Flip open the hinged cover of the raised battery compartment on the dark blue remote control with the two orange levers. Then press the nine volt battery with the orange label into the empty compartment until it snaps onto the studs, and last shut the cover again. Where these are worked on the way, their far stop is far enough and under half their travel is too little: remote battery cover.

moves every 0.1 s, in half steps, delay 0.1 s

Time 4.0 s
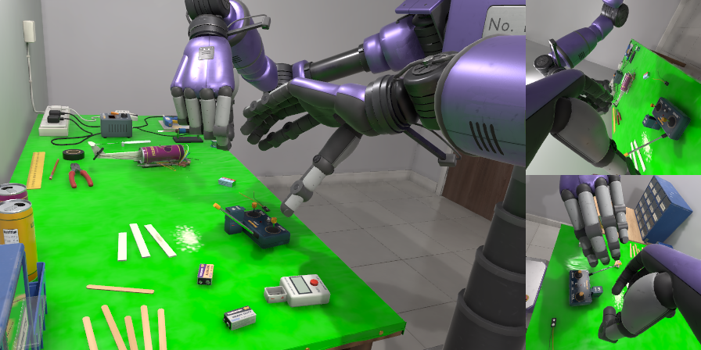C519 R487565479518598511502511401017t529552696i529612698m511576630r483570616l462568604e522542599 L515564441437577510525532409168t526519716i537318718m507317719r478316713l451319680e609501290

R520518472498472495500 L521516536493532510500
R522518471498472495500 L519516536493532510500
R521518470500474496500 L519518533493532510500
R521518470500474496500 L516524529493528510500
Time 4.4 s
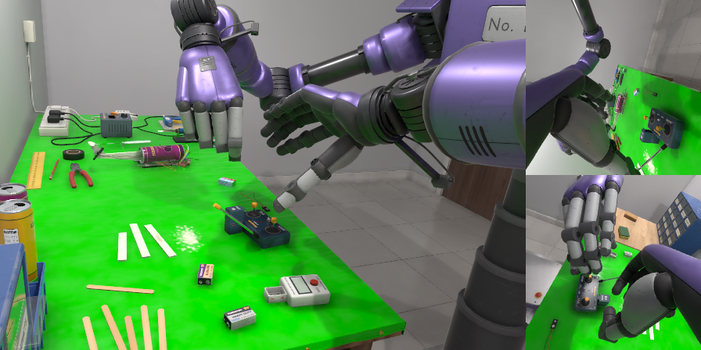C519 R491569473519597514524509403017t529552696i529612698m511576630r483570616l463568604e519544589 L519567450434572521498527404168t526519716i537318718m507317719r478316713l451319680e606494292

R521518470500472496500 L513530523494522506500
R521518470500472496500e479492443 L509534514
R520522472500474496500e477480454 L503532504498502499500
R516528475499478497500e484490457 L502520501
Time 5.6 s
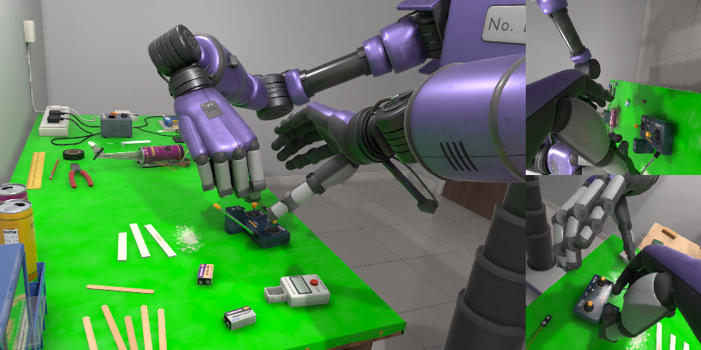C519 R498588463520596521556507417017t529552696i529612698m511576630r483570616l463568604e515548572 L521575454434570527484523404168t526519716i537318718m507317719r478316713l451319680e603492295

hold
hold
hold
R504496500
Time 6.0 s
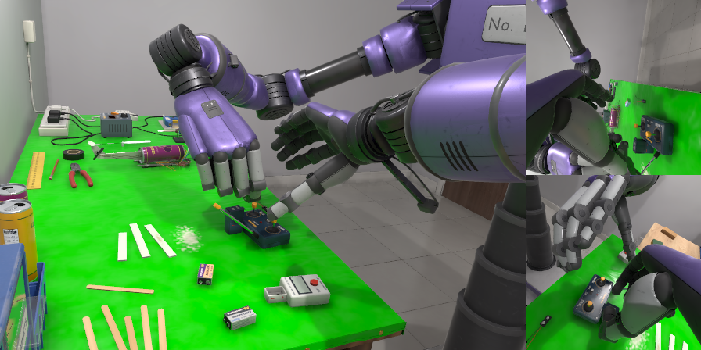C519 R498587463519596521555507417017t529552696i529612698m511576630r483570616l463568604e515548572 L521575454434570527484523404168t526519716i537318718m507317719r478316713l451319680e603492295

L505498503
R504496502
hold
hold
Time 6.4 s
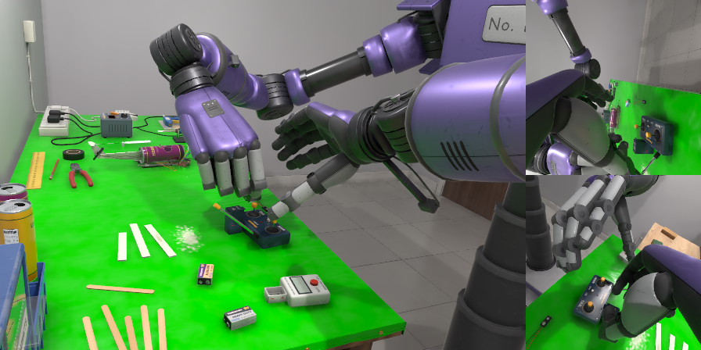C519 R498587463519596521555507417017t529552696i529612698m511576630r483570616l463568604e515548572 L521575454434570527484523404168t526519716i537318718m507317719r478316713l451319680e603492295

hold
Lt512493502i501494498m500498500
Lt564454501i503474488m500484498r499493498l499499499
Lt600402476i507449470m500460492r498479493l495492495
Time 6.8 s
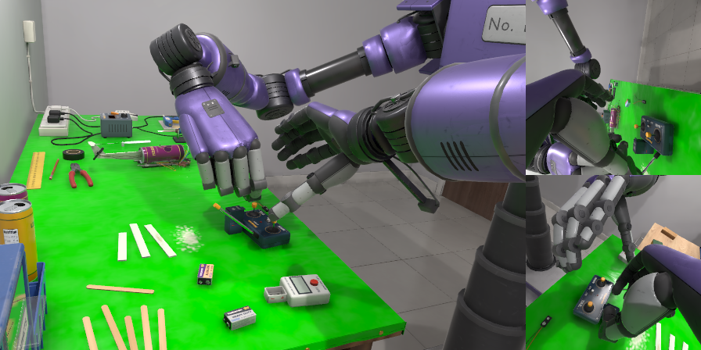C519 R498587463519596521555507417017t529552696i529612698m511576630r483570616l463568604e515548572 L521575454434570527484523404168t535514718i537314717m507315719r478316713l451319680e603492295

Lt585360441i508443458m500441479r494449474l489482487
Lt514354419i506462468m501438465r493450471l482468473
Lt466398438i503486485m501467477r494460470l484472474
Lt467455473i501493491m501483484r497484486l490484483
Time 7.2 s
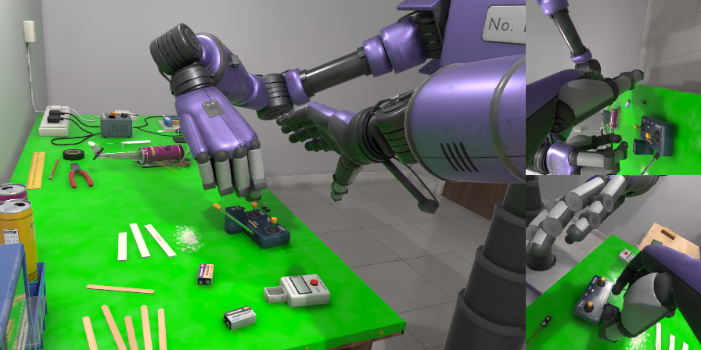C519 R498587463519596521555507417017t529552696i529612698m511576630r483570616l463568604e515548572 L521575454434570528484523404072t628347647i546255676m507243690r471261685l437299665e603492295

Lt486490495i498503504m500497497
Lt498515513i488542534m498532521r501520516l499501500
Lt488539522i483601553m499628531r504589536l504539522
Lt469562518i487643535m502674472r510658496l518609512
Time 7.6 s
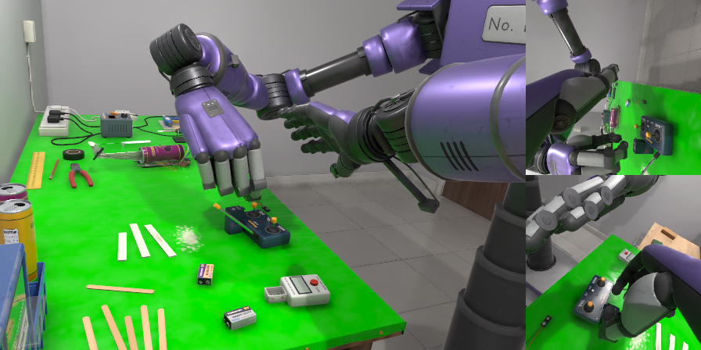C519 R498587463519596521555507417017t529552696i529612698m511576630r483570616l463568604e515548572 L521575454434570527484523404035t600331643i538279698m506260701r470265688l432295661e603492295

Lt448574498i496615508m505634420r511646426l527632460
Lt453559488i503563493m504553423r508578414l520589426
Lt470536491i502517496l513526439
L504500502501502498500t489511494i501505499m500501491r501502488l504501476
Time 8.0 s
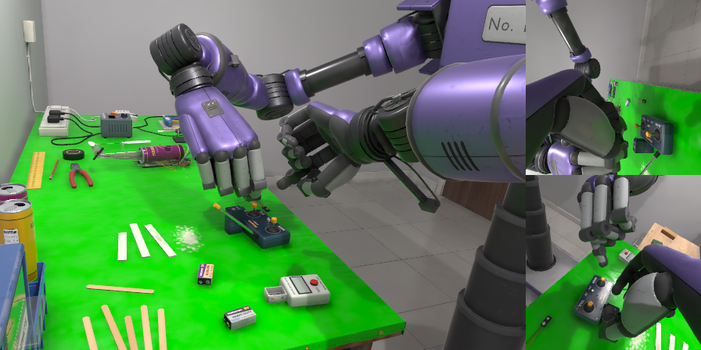C519 R498587463519596521555507417017t529552696i529612698m511576630r483570616l463568604e515548572 L521575454434570527485523404000t547416648i529411719m511423635r482430627l459433618e603492295

Lt497505496i499500500r500499491l501499493
R500510500 L495510504t498502496i500503499r500499493
R498528499 L484526509
R497544501 L467544514t497500499
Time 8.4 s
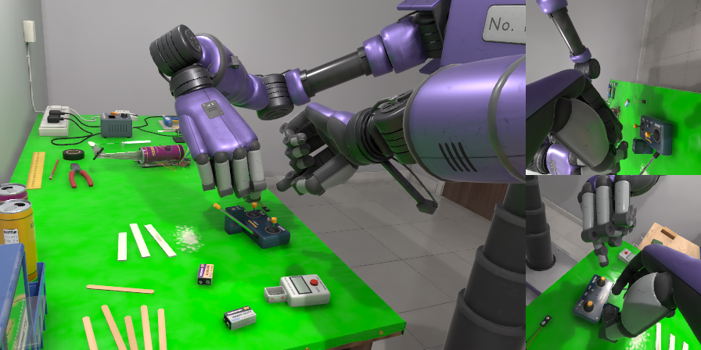C519 R498589462519596520555507417017t529552696i529612698m511576630r483570616l463568604e515548572 L520577454434570528484523404000t539423641i530416718m511424630r483430616l461433605e602492296

R497548501 L456556517
R500542500 L460558515
R503532499 L470554513
R503524499 L482548508
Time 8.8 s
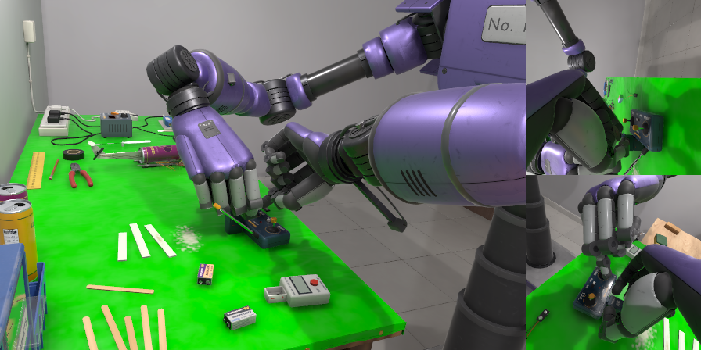C519 R497599463520596521555507417017t529552696i529612698m511576630r483570616l463568604e517551572 L512588458435571528484523404000t537423641i530417718m511424630r483430616l461433605e597498302

R502522501 L494544503
R502516501 L501538498
L506530497
Ri500500501 L505524496
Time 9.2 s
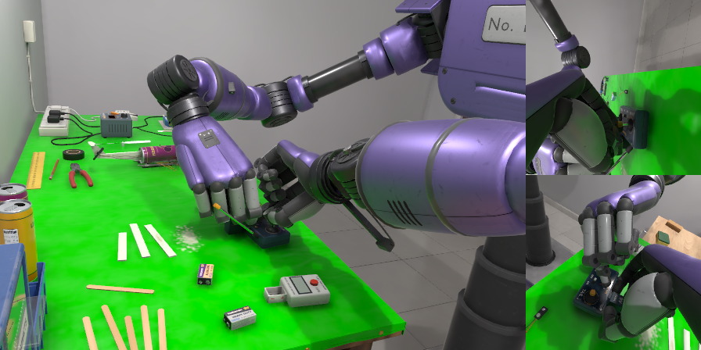C519 R497603462520596521555506417016t529552696i530612697m511576630r483570616l463568604e519553572 L510598458435570528484523404000t537423641i530417718m511424630r483430616l461433605e596507304

L505526496
L505536496
L505546496
L504548497
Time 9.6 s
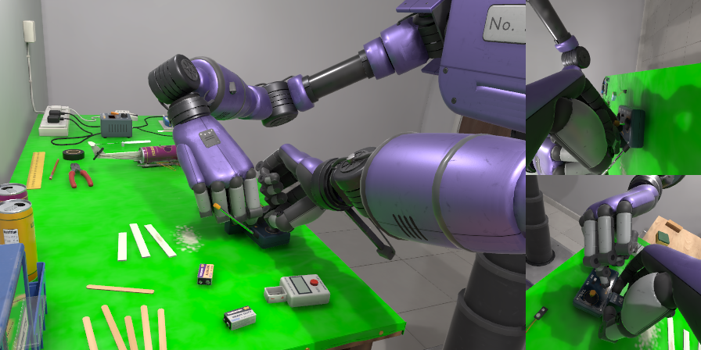C519 R497602462519596520555507417016t529552696i530612698m511576630r483570616l463568604e519553572 L510598458433568529483524404000t537423641i530415718m511424630r483430616l461433605e599511303

Ri499501500 L503548499
hold
Li501503499
Rt500501500
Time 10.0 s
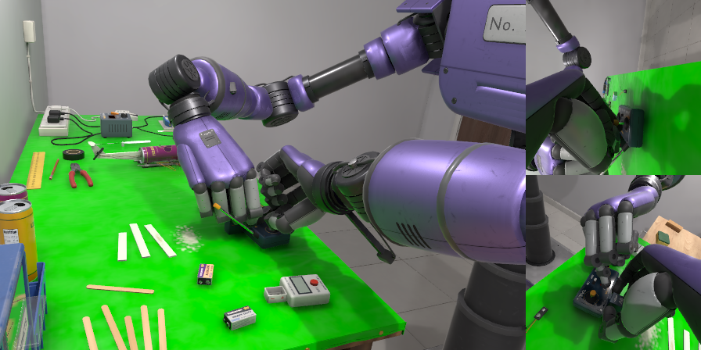C519 R497603462519596520555507417016t529552696i530612697m511576630r483570616l463568604e519553573 L510598457432567530483525405000t537423641i530414719m511424630r483430616l461433605e600514302

Rt500505500i500496501 Li501504499
Li501503499
Rt500504500i500496500 Li501504499
Rt500498500i501495500 Li501505498
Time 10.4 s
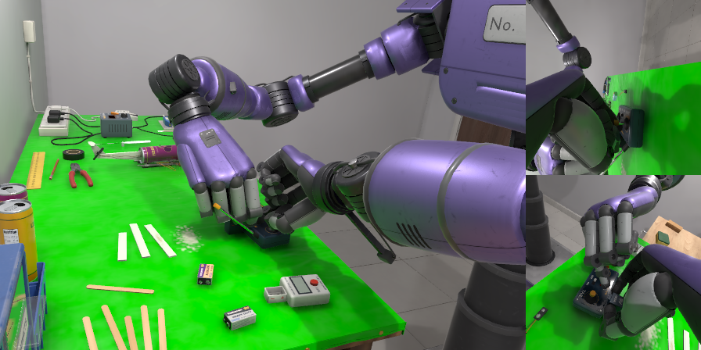C519 R497602462519596520555507417011t529555696i530609698m511576630r483570616l463568604e519553572 L510598457432567530483525405000t537423641i530413719m511424630r483430616l461433605e600514302

Ri500495500 Li501506498
Ri500495500
Ri500495500 Li501507498
Rt501505499i501496498m500500499r500500499l500500499 Li501508498
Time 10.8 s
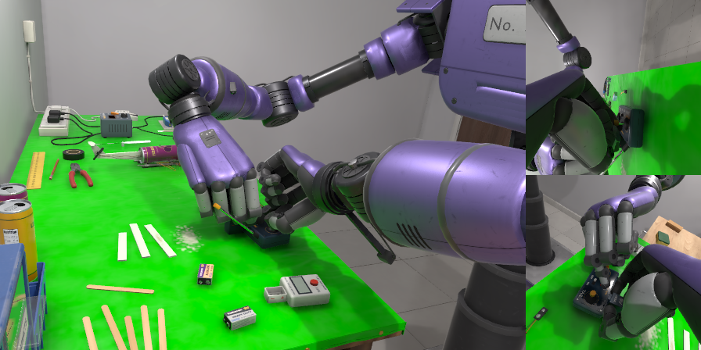C519 R497602462519596520555507417011t529553696i530605698m511576630r483570616l463568604e519553572 L510598457432567530483525405000t537423641i530413719m511424630r483430616l461433605e601514302

Rt501513497i502489495m500500495r500501495l500501496
Rt502519494i503483491m500499494r500500495l501501495 Li501508497
Rt502518494i503482491m500500494r500500495l501501496 Li502509497
Rt502518494i504481491m500500494r499500495l501501496
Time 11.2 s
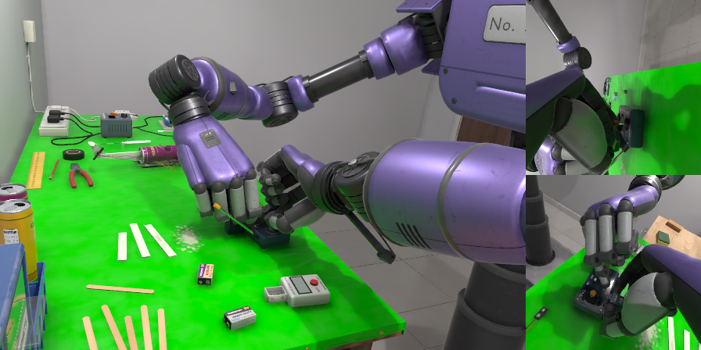C519 R497603462519596521555507417006t529558695i531604697m511576625r483571611l463569600e519553572 L510598458432567530483525405000t537423641i530414719m511424630r483430616l461433605e600514302

R501496503m500500494r499501495l501501496 Li502510497
R503492504m500500495r500501495l501501496
R504488505m500500495r500501495l500501496
R508484507m500500495r500501495l500501496 Li501508497
